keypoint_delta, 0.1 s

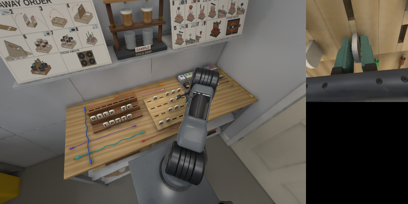R 285 762 599, 0 100 0, -40 0 92, 15. Base. Camera 804, 0 79 62, 100 0 0

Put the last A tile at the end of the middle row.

R500500500494499514506499486 B500500500
